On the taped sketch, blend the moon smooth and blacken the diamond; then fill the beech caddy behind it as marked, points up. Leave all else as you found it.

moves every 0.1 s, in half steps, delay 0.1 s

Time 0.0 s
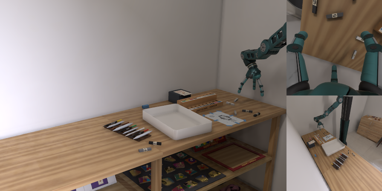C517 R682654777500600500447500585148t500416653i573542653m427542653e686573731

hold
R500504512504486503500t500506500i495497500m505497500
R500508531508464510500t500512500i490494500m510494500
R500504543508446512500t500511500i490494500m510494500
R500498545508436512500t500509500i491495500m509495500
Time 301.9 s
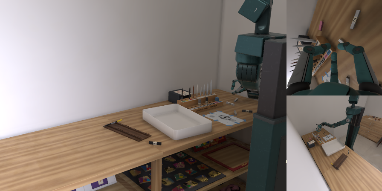C517 R658660792456571554545570444023t500480652i517510652m483510653e660631692

R500542500e500544500
R500544500e500544500
R500542500e500544500
R500540500e500544500
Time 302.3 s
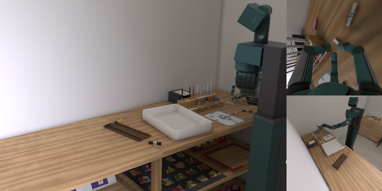C517 R658670792456571554545570444023t500480652i517510652m483510653e660641692

R500532500e500544500
R500522500e500532500
R500510500
hold
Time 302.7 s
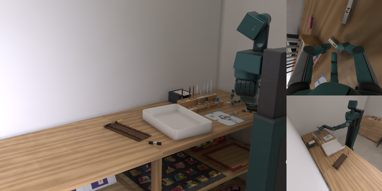C517 R658675792456571554545570444023t500480652i517510652m483510653e660647693

hold
hold
R500504498
R498510498498500500500
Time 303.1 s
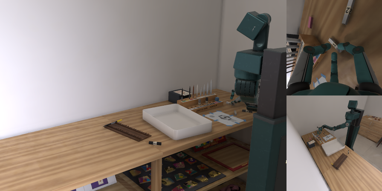C517 R658675792456571554545570444023t500480652i517510652m483510653e660647692

R499518496
R499520496
R500518498
hold
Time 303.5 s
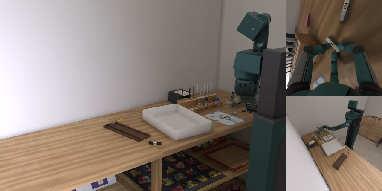C517 R658679791456572554545569444023t500480652i517510652m483510653e660648692

hold
hold
R500502500t500505500i496497500m505497500
R500504500
R500506500t500505500i495497500m505497500
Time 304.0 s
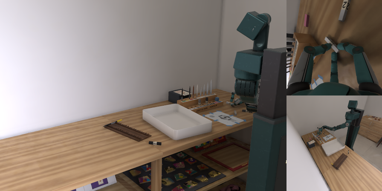C517 R658679791456572554545569444016t500484653i514508653m486508653e660648692

Rt500505500i495497500m505497500
Rt500502499i497498498m504498498
Rt500506496i491495494m510494494
Rt500510494i484491490m516491489
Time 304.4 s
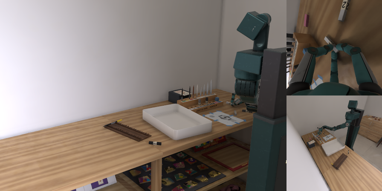C517 R658679791456572554545570444010t500489651i513507652m488507653e660648692

Rt500512493i481489488m519489487
Ri481489488m519489487
Rt500504498
Rt500502499m519489487
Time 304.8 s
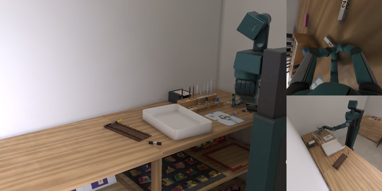C517 R658680791456572554545570444003t500498646i512507652m489506652e660648692

Ri481489487
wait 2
R500498500t500501499i481490488m520489487
R500492500i481490488m520489487e500490500
R500480500i481490488m520489487e500478500
R500468500i481490488m519490487e500468500
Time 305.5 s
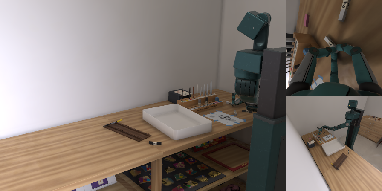C517 R658678791456572554545569444003t500497646i512507652m489506652e660646692

R500458500t500501500i481490488m519490487e500462500
R500450500i481490488m520490487e498460500
R500448500i481490488m520490487e498460500
R498456500i480490488m520490488e498460500
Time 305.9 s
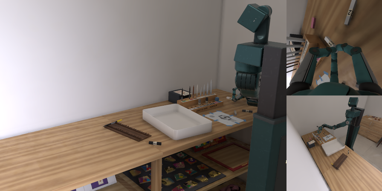C517 R658667791456572554545569444003t500497646i512507652m489506652e660637692

R498460500i480490487m520490487e500458500
R500458500i480490487m520490487e500458500
R500458500i480490488m520490487e500460500
R500462500i480490488m520490487e500460500
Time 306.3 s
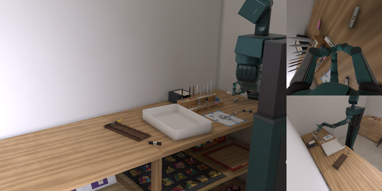C517 R658658791456572554545569444003t500497646i512507652m489506652e660628692

R500462500i480491488m520490487e500460500
R500460500i480491488m520490487e500460500
R500458500i480491488m520490487e500460500
R500462500i480491488m520490487e500460500
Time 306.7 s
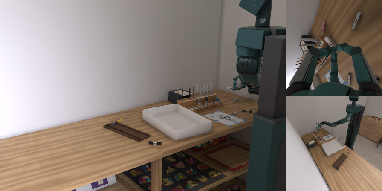C517 R658649791456572554545569444003t500497646i512507652m489506652e660620692

R500460500i480491488m520490487e500462500
R500462498i480491488m521490487e500464500
R500462498i479491488m521491487e500462500
R500464500i479491488m521491487e500460500
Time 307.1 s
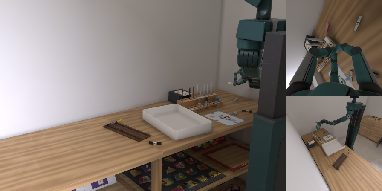C517 R658641791456572554545569444003t500497646i512507652m489506652e660611692

R500462500i480491488m521491487e500460500
R498460500i479491487m521491487e498460500
R498458500i479491487m521491487e498458500
R500460500i479491487m521491487e500458500
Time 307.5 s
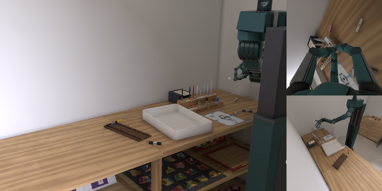C517 R658632791456572554545569444003t500497646i512507652m489506652e660602692

R500468500i479491487m521491486e500460500
R500478500i479491487m521491486e500466500
R500488500i479491487m521491486e500482500
Ri479492487m521491487
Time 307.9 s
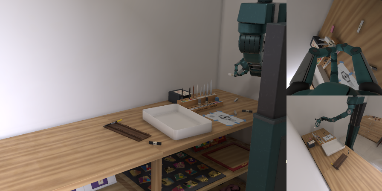C517 R658627791456572554545570444003t500497646i512507652m489506652e660595692

Rt500500501i479492487m521491487
Ri479492487m521491487
Ri479492487m521491487
Rt500500499i479492487m521492486
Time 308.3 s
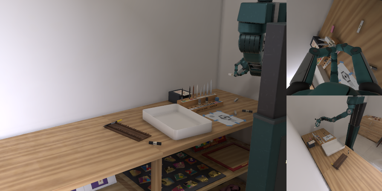C517 R658627791456572554545569444003t500497647i512507652m489506652e660595692

R485504491506492489500i479492487m521492486
R465512481517478473500i479492487m521492487
R446518471526464462500i479492487m521492487
R439518468531458457500i479492487m521492487
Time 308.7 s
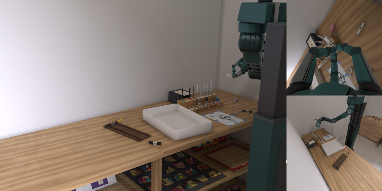C517 R651630788461573556564565460003t500497646i512507652m489506651e656602689

R437520468533456453500t500500501i479492487m521492487
R439522468531454453500i479492487m521492487
R437522466531454453500i478492487m521492487
R438522464533454453500i478492487m521492487
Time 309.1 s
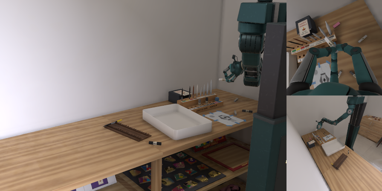C517 R638634781467572561591542500003t500497647i512507652m489506652e648610685

R435524457535454454500i478492487m522492487
R432524452535456454500i478492487m522492487
R430526448535458454500i478492487m522492487
R430522448536460452500i478493487m522492487
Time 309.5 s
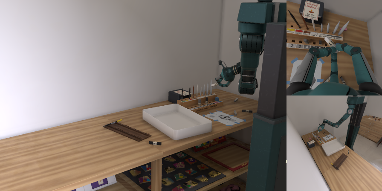C517 R623640771470565570593502537003t500497647i512507652m489506652e639620676

R432518452536460452500i478493487m522492487
R433516459534458451500i478493487m522492487
R435516467530456451500i478493487m522492486
R433516475526454450500i478493487m522492486
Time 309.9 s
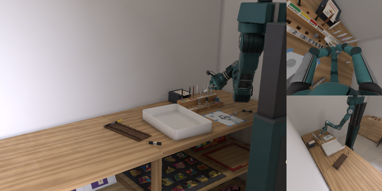C517 R608643762470558576569458559003t500497647i512507652m489506652e630626667

R432516483524452450500i478493487m522492486
R432516485522450451500i478493487m522492486
R434516485517450452500i478493487m522492486
R433516487515448452500i478493487m522492486
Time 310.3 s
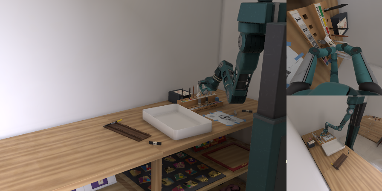C517 R593647758464558573524430567003t500497647i512507652m489506652e623627667

R432518485513446452500i478493487m522492486
R432520481511446453500i478493487m522492486
R443526479506452458500i478493487m522492486
R457538478502462466500i478493487m522492486
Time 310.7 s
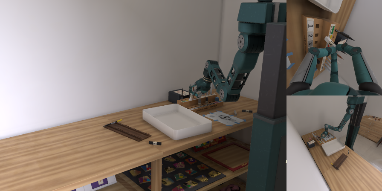C517 R579652754458566562472425560003t500497647i512507652m489506652e614625669

R476538485500478480500i478493487m522492486
R491534494500492492500i478493487m522492486
R500524500i478493486m522492486
Ri478493486m522492486
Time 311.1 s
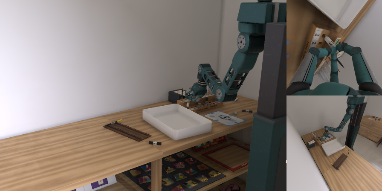C517 R576660752459570558459429557003t500497647i512507652m489506652e612625668

R500502500i478493486m522493486
Rt500499500i478493487m522493486
Ri478493487m522493486
Ri478493487m522493486
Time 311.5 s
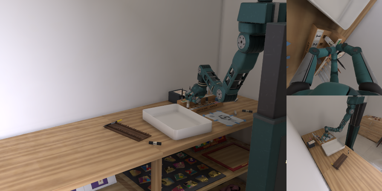C517 R576660752459570558459428557003t500497647i512507651m489506651e612625668

Ri478493487m522493487
Ri478493487m522493487
Ri478493487m522493487
R500500500i478493487m522493487
Ri478493487m522493487
R500502500500502500500i478493487m522493487
R500504500500506498500i478493487m522493487
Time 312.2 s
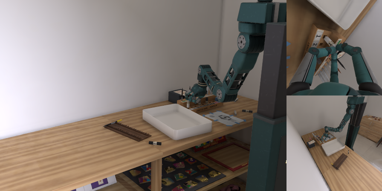C517 R576660752459570558459428557004t500496647i512507651m489506651e612625668

R500508500i478493487m522493487
R500510500500502498500i478493487m522493486
R500510500i478493487m522493486
R500510500i478493487m522493486
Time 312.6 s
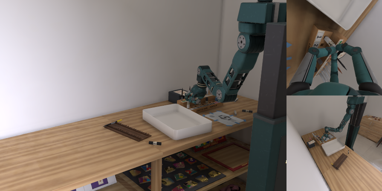C517 R576662752461570560460429558004t500496647i512507651m489506651e612625668

R500510500t500499501i478493487m522493487
R500510500i478493487m522493487
R500510498i478493487m522493487
R500510498i478493487m522493486
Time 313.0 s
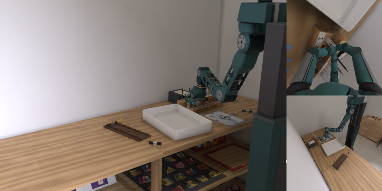C517 R576664752461570560460429558004t500496647i512507651m489506651e612625667

R500510500i478493487m522493486
R500510500i478493487m522493486
R500508500i478493487m522493487
Ri478493487m522493487
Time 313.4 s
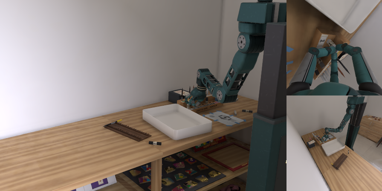C517 R576666752461570560460429558004t500496647i512507651m489506651e612626667

Ri478493487m522493487
Ri478493487m522493487
Ri480492488m520492487
R500500500i489497495m511497495
R500502500i499500500m500500501
R500504500t500499500i501500500m499500500
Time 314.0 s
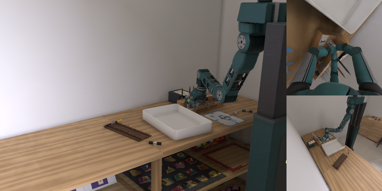C517 R576667752461570560460429558005t500496647i512507652m488507652e612626667

Rt500498500i501501499m499501499
Rt500497500i501501499m499501499
Rt500496500i502501499m498501499
Ri502501500
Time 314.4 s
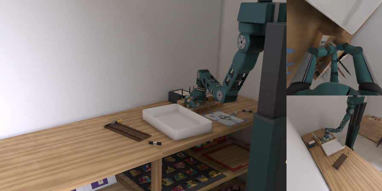C517 R576667752461570560460429558010t500493648i514508651m486508652e612626666

hold
Rt500495502
R509484494500500498500t500493504i500500501m499501501
R521462484503498496500t500493504
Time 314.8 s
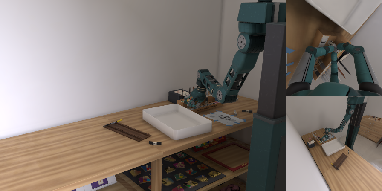C517 R576667752461570560460429558015t500489649i516509651m485509651e612626666

R544442494509490485500t500495503i500500501
R565432521518480471500t500497501
R580430542520476459500t500498501
R587432547519478453500
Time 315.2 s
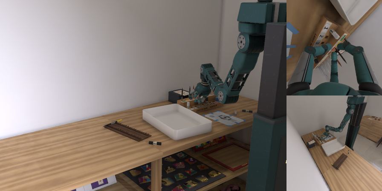C517 R587654754466570563444432546020t500482652i516509653m484509652e614625668

R589430543515480452500t500499500
R593428538509482453500
R592426532503484452500
R591426525499486453500m499500500
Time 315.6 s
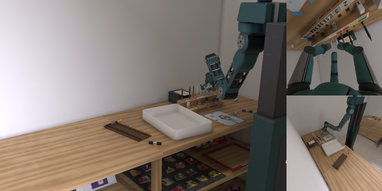C517 R608639762482574565417453530021t500481652i516509653m484509652e615621676

R587422523496488456500
R584416520491490460500
R580414517489492463500
R578410517486492467500
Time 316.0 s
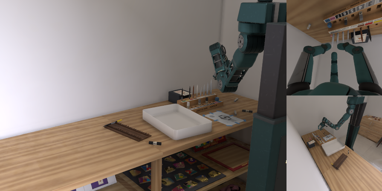C517 R627621767501580560404483524021t500481652i516509653m483510652e618612687

R575406514484494468500
R573402512483494470500
R572404508481496472500
R572402506481498474500
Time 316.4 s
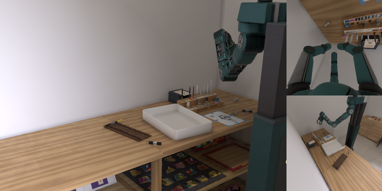C517 R644600769517585550402508519021t500481652i516509653m483510652e621598699

R569402501481500474500
R570402497481500474500
R568402495481502474500
R568402495481502474500
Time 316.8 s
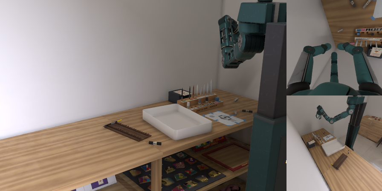C517 R660579769533587536406529516021t500481652i516509653m483510652e625581708

R562408494480502476500
R556418494484500479500
R546434494487500481500
R533452496490500486500
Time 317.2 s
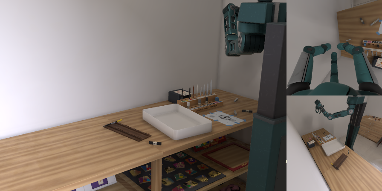C517 R674560767548584524412547511021t500481652i516509653m483510652e629568712

R520470500494498491500
hold
R500498500
hold
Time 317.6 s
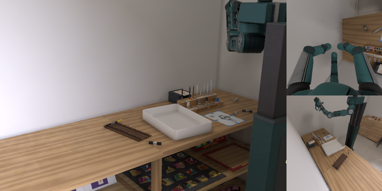C517 R678554766553583521415552508021t500481652i516509653m483510652e630565712

hold
R500504500
R500510500e500508500
R500518500e500516500
R500526500e500526500
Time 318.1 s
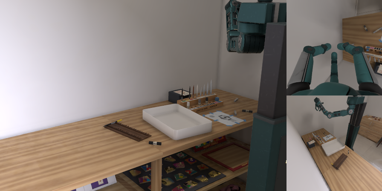C517 R678556766553583521415552508021t500481652i516509653m483510652e630567712

R500534500e500534500
R500540500e500540500
R500546500e500546500
R498546500e500546500
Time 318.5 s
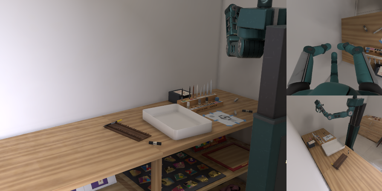C517 R678564766553583521415552508021t500481652i516509653m483510652e630576712

R498542500e500542500
R500540500e500538500
R500536500e500536500
R500536500e500536500
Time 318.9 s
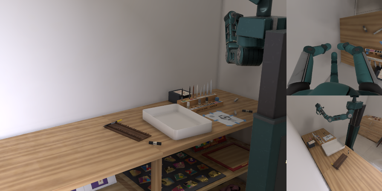C517 R678574767553583521415552508021t500481652i516509653m483510652e630585712

R500534500e500534500
R500534500e500534500
R500534500e500536500
R500536500e500538500
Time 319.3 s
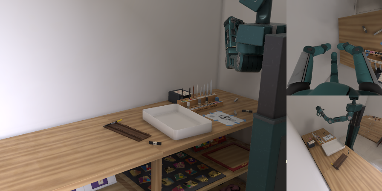C517 R678581767553582521415552508021t500481652i516509653m483510652e630593712

R500540500e500540500
R500540500e500540500
R500538500e500538500
R500536500e500536500
